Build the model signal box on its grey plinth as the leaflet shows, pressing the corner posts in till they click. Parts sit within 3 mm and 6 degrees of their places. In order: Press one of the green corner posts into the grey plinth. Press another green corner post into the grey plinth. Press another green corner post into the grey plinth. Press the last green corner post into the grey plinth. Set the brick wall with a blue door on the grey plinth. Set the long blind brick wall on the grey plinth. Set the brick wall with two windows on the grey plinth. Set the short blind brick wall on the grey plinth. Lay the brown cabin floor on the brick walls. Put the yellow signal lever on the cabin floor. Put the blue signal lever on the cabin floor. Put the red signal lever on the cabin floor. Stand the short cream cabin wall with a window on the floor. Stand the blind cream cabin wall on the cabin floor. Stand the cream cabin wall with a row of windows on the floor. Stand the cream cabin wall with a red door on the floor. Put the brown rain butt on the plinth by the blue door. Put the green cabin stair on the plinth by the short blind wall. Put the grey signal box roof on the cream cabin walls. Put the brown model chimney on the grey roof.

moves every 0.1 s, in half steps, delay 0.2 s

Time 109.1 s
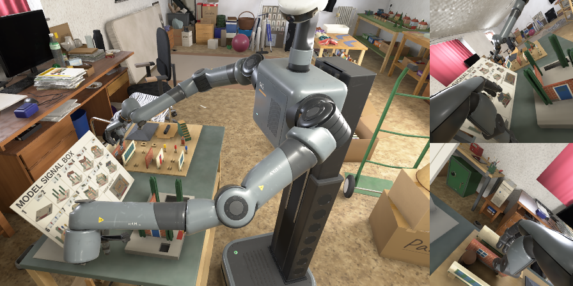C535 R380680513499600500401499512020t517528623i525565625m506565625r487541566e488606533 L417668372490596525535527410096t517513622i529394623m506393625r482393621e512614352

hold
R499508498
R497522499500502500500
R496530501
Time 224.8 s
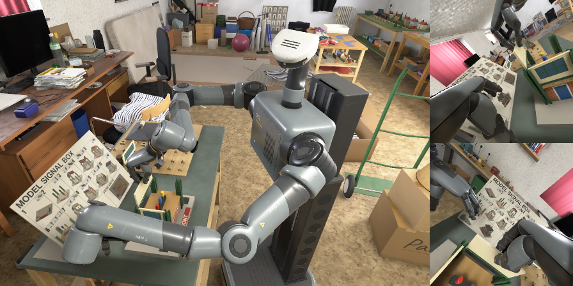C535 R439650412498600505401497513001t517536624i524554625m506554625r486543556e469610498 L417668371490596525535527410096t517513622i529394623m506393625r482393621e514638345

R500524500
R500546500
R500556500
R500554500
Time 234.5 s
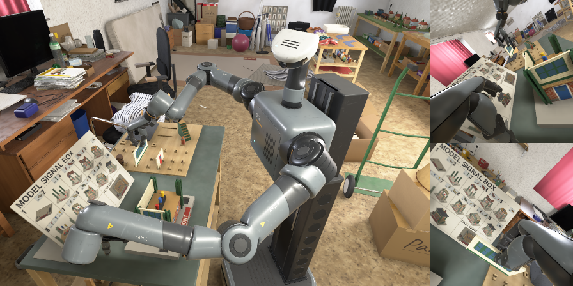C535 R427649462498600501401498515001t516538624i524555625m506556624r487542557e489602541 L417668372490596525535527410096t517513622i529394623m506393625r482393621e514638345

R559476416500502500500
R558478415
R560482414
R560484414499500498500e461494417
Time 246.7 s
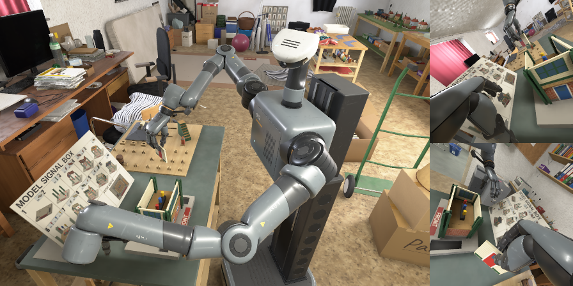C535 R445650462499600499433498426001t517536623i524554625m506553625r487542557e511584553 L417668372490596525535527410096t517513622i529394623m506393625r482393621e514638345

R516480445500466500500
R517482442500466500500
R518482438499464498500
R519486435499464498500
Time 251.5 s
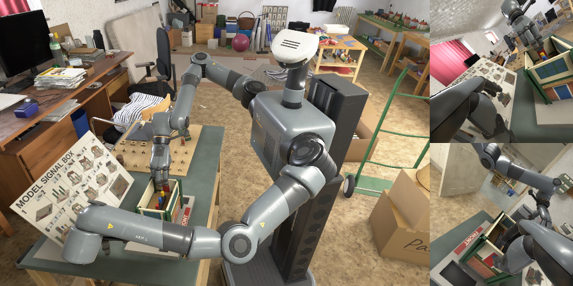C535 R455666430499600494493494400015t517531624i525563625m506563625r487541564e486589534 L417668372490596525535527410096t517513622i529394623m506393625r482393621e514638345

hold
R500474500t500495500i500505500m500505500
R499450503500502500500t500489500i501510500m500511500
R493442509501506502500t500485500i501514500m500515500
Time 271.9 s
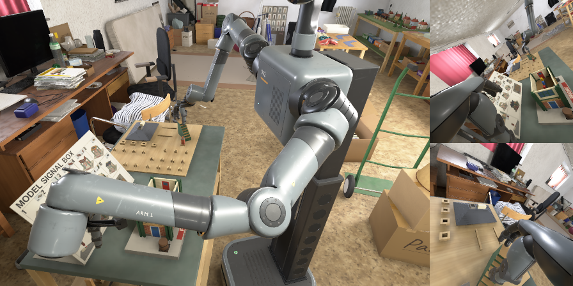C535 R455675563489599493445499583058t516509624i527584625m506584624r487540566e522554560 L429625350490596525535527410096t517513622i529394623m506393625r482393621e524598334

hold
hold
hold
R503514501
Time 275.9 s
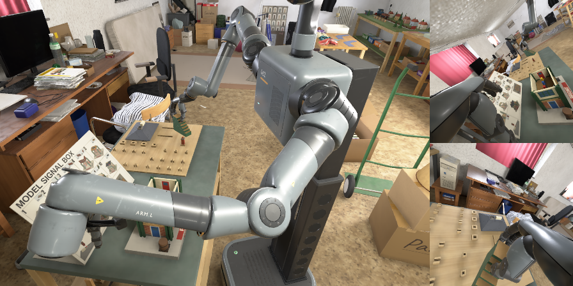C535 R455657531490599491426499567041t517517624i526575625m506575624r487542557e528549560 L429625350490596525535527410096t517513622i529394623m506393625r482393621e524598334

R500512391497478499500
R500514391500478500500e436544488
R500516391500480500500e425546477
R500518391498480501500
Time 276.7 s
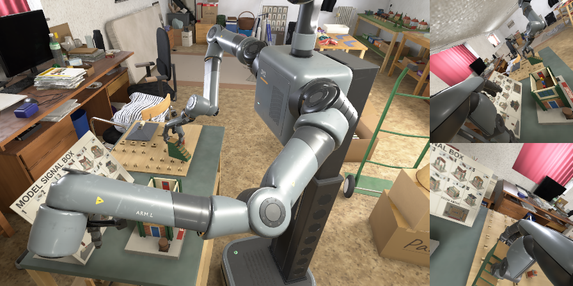C535 R456663483495599487408500539041t517517624i526575625m506575624r487542557e500569551 L429625350490596525535527410096t517513622i529394623m506393625r482393621e524598334

R502530395500482500500e436552432
R500530396498482501500e446552430
R500534397498482501500e454550428
R501534404498484501500e462548427
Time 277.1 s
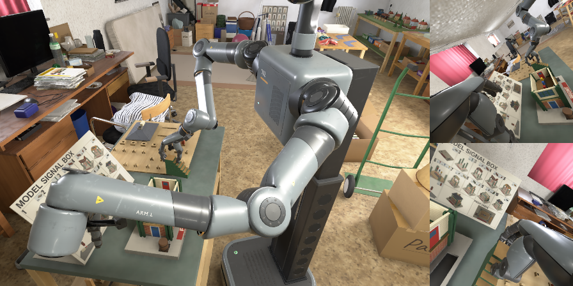C535 R456670459497599487403500525041t517517624i526575625m506575624r487542557e486581536 L429625350490596525535527410096t517513622i529394623m506393625r482393621e524598334

R502530425500488500500e473538440
R501524451500492500500
R500514477
hold
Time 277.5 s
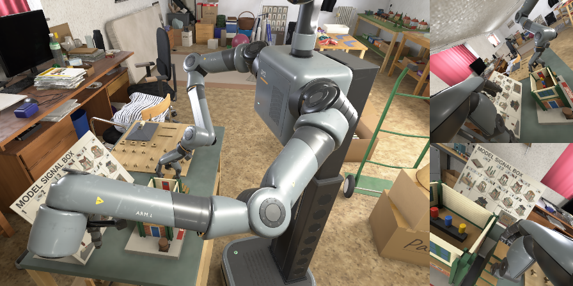C535 R456678441498599487401500514041t517517624i526575625m506575624r487542557e480590523 L429625350490596525535527410096t517513622i529394623m506393625r482393621e524598334

hold
hold
R502502499
R501506497
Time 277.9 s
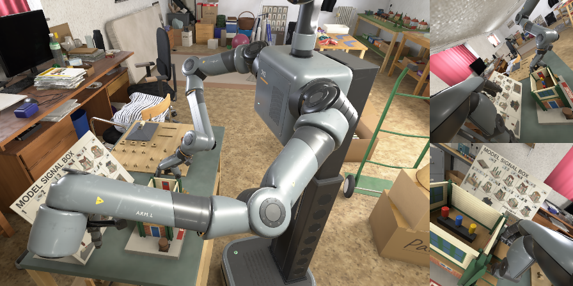C535 R456679439498599487401500514041t517517624i526575625m506575624r487542557e480591522 L429625350490596525535527410096t517513622i529394623m506393625r482393621e524598334

R499508498
R500508500
R500512500
R500514500
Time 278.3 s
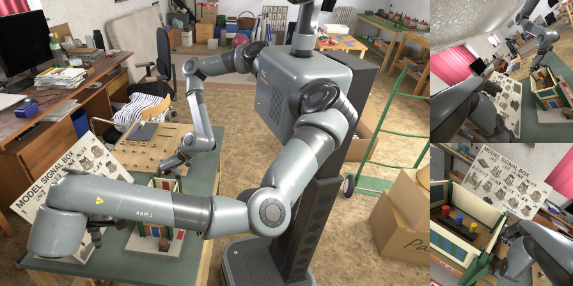C535 R456680439498599487401500514041t517517624i526575625m506575624r487542557e480592522 L429625350490596525535527410096t517513622i529394623m506393625r482393621e524598334

R500516500
R500516500
R502510499
hold
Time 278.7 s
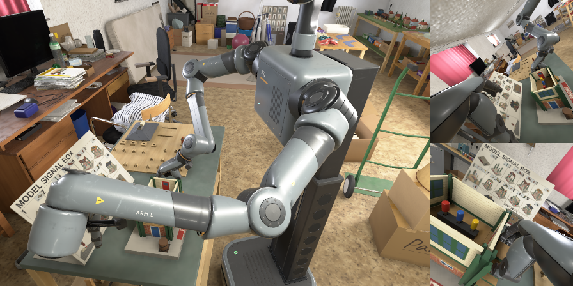C535 R456684439498599487401500514041t517517624i526575625m506575624r487542557e480594521 L429625350490596525535527410096t517513622i529394623m506393625r482393621e524598334

hold
R501504502502500499500t504526494i499487498m500487497r500501500
Rt501509499i500496499m500495499r500501500
Rt500499500i500501500m500501500r500499500
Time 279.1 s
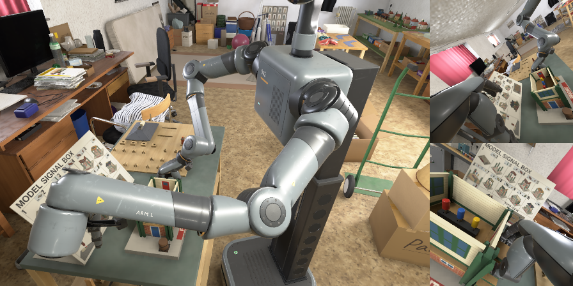C535 R456684439498599487401500513041t517517624i526575625m506575624r486542557e480594521 L429625350490596525535527410096t517513622i529394623m506393625r482393621e524598334

Rt500499500i500501500m500501500r500499500
Rt500498500i500502500m500502500
Rt500498500i500502500m500502500
Rt500493500i501505500m500505500r500500502
Rt500492500i501506500m500506500r500499505
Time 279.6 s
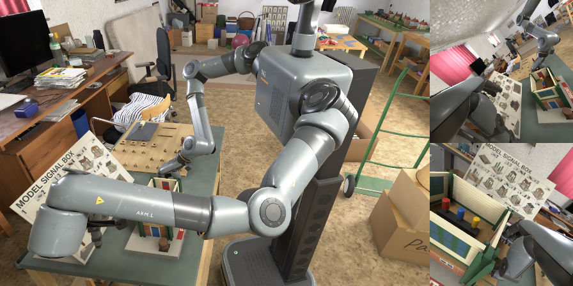C535 R456684439498599487401500513046t517515624i526578625m506578625r487542557e480594521 L429625350490596525535527410096t517513622i529394623m506393625r482393621e524598334

Rt500495500i500504500m500504500r500498506
Ri500501500m500501500r500499506
Rt500501500r500500505
hold
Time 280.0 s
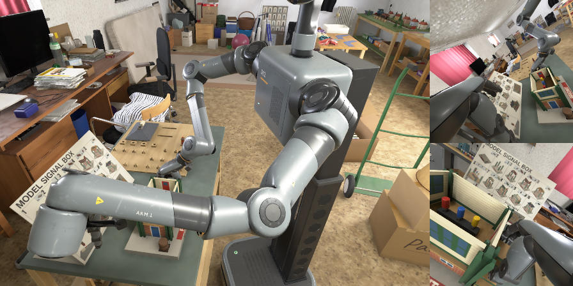C535 R456685439498599487401500514058t517509624i527583625m506583625r487540562e480594521 L429625350490596525535527410096t517513622i529394623m506393625r482393621e524598334

Rt500502500r500500502
hold
hold
R500474500t500506500i499494500m500494500e495482504
R500446500t500511500i499489500m500489500e493468511
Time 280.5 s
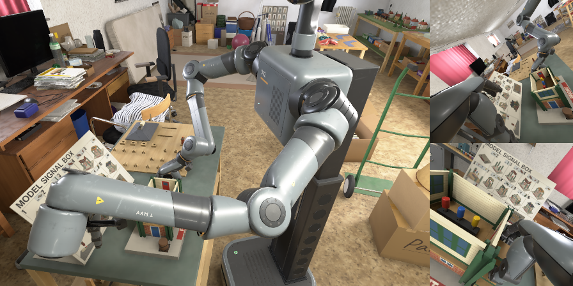C535 R456684439498599487401500514057t517510624i527583625m506583625r487540566e480594521 L429625350490596525535527410096t517513622i529394623m506393625r482393621e524598334

R500422500t500503500i500499500m500499500e494456517
R500406500t500513498i500495499m500495498r500500498e495448521
R501404502t500502500i500495500m500496500r500500501e498446522
R498414507t500503500i500495500m500496500r500500501e502452523
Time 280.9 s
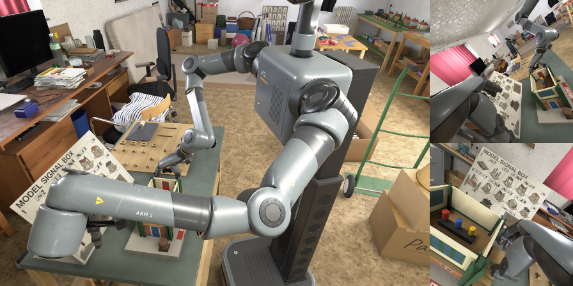C535 R456671439498599487401500514044t517517624i526577625m506577625r487540566e479585524 L429625350490596525535527410096t517513622i529394623m506393625r482393621e524598334

R488430530i500500501m500501500r500500501e514450538
R476444556t501513498i500494499m500495499r500500498e528446553
R466458576502500499500t500501500i500499500m500498500r500499500e544448567
R463472590t500506499i500495499m500497500r500500499e554450570
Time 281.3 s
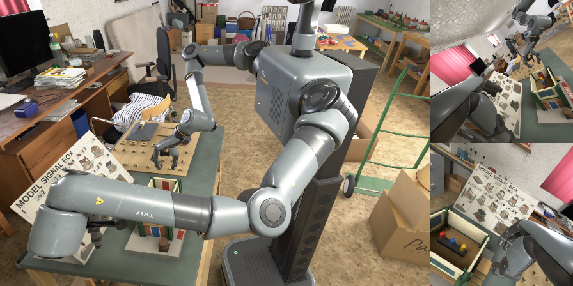C535 R454654443498599487401500514035t517522623i526573625m506573624r487540567e482573533 L429625349490596525535527410096t517513622i529394623m506393625r482393621e524598334

R461480596503498501500t499495501i500502500m500501501r500500501e561456561
R458486594504498500500e558456553
R458490594
R456492595502500499500
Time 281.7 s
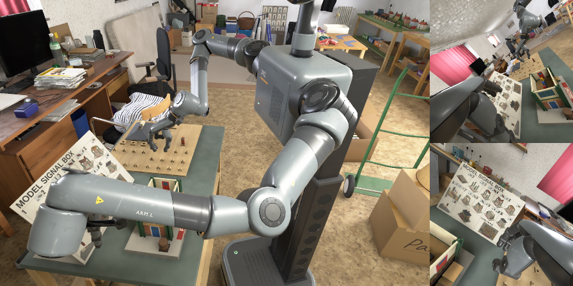C535 R446648463498599489401499513028t517526623i526569624m506571624r487540566e495563547 L429625350490596525535527410096t517513622i529394623m506393625r482393621e524598334

R457496597504500499500
R459496596504498500500
R459500596
R459500596503498501500
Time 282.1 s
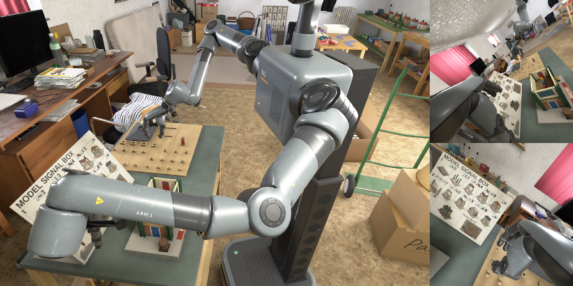C535 R436646484499600491401500512031t516523623i526571624m506571625r487540567e507557554 L429625350490596525535527410096t517513622i529394623m506393625r482393621e524598334

R459500596504500500500
R459502596504500500500
R458504594504498499500
R458504594
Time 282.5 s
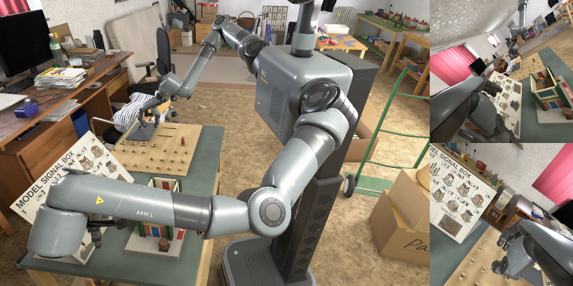C535 R427646505499600494401499511031t516523623i526571624m506571625r487540567e513554557 L429625350490596525535527410096t517513622i529394623m506393625r482393621e524598334

R459504596503500501500
R459504596504500500500
R458506594504500500500
R458508594504498500500e482502492
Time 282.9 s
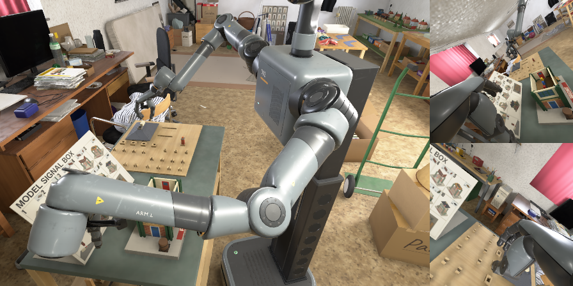C535 R418648527499600496401500510031t516523623i526571624m506571625r487540567e514554557 L429625350490596525535527410096t517513622i529394623m506393625r482393621e524598334

R458510594e474502488
R458506593503500501500
R461510596504500500500
R459510596
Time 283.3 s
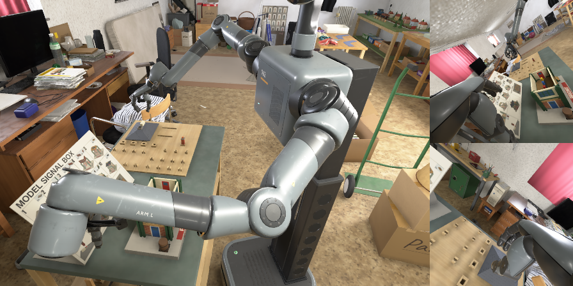C535 R408650548500600498400500509031t516523623i526571624m506571625r487540567e508555555 L429625350490596525535527410096t517513622i529394623m506393625r482393621e524598334

R459512596504500500500
R460514587
R470518569
R481518547
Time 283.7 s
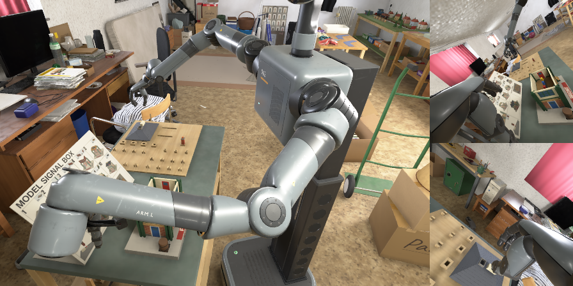C535 R399652569499600500400499509031t516523623i526571624m506571625r487540567e499562550 L429625350490596525535527410096t517513622i529394623m506393625r482393621e524598334

R492510524
hold
hold
hold
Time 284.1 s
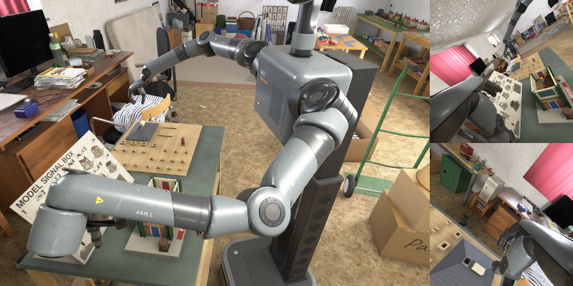C535 R395655577499600500400499509031t516523623i526571624m506571625r487540567e495569547 L429625350490596525535527410096t517513622i529394623m506393625r482393621e524598334

hold
R501506502
R501512502e497512499 L500498500e499508498
R500518500e497520499 Le497514497
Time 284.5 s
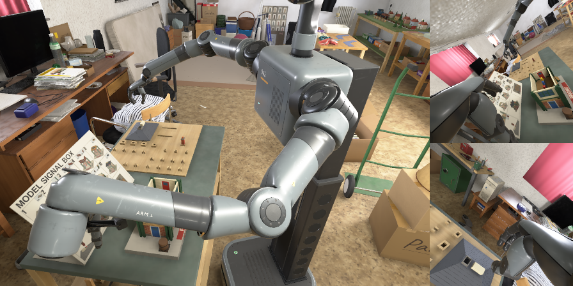C535 R395655577499600501400499509031t516523623i526571624m506571625r487540567e495569547 L429625350490596525535527410096t517513622i529394623m506393625r482393621e524598334

R499524498e500526500 Le497518497
R499530498e500530500 Le497518497
R502536499e499536498 Le496520495
R501538502e500538500 Le496522495
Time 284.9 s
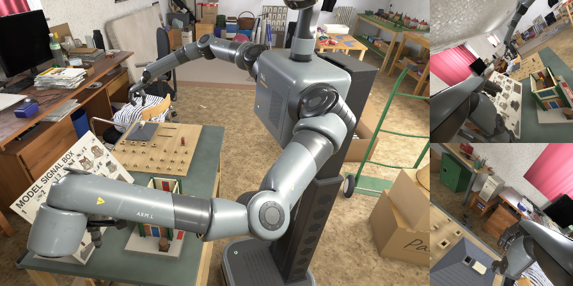C535 R395659577499600501400499509031t516523623i526571624m506571625r487540567e495575547 L429625350490596525535527410096t517513622i529394623m506393625r482393621e523602334

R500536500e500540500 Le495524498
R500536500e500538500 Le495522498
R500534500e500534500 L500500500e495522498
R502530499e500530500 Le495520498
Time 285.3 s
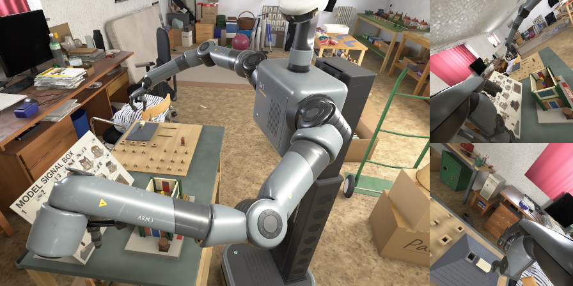C535 R395668577499600501400499509031t516523623i526571624m506571625r487540567e495583547 L429625350490596525535527410096t517513622i529394623m506393625r482393621e523607333

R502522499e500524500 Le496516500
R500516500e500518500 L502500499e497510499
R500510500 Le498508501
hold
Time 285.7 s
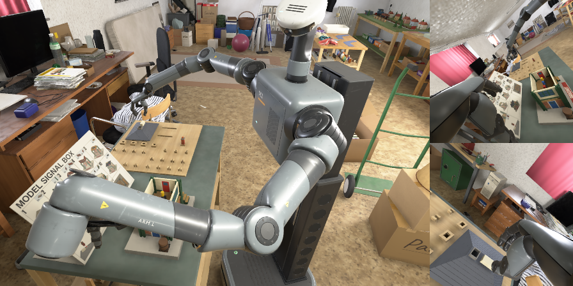C535 R395674577499600501400499509031t516523623i526571624m506571625r487540567e495589547 L429625350490596525535527410096t517513622i529394623m506393625r482393621e522610333

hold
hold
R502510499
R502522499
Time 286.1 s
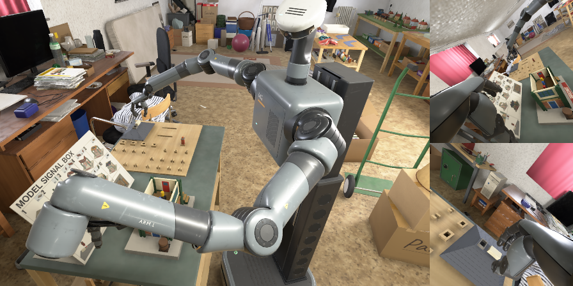C535 R395675577499600501400499509031t516523623i526571624m506571625r487540567e495589547 L429625350490596525535527410096t517513622i529394623m506393625r482393621e521611333

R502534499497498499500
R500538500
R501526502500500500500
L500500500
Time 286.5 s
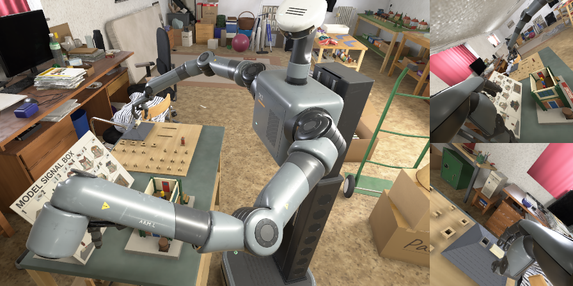C535 R396680577500600500400500508031t516523623i526571624m506571625r487540567e493595545 L429625350490596525535527410096t517513622i529394623m506393625r482393621e522611333

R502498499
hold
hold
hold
